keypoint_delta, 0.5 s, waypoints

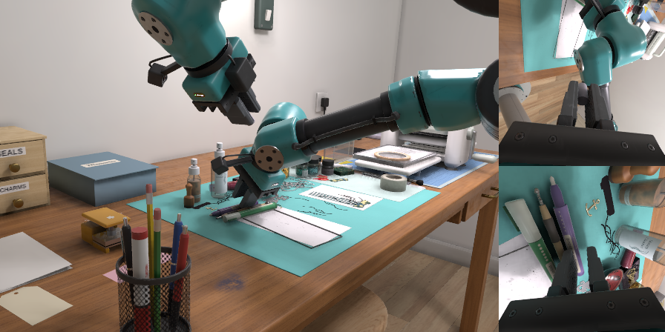R 0 291 896, -36 84 40, -56 -54 63, 18. L -7 82 667, 45 72 53, 40 -69 60, 14. Camera 322, 1 24 97, 100 -3 0

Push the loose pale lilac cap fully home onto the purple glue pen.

R499502502 L500500500498504497502496503
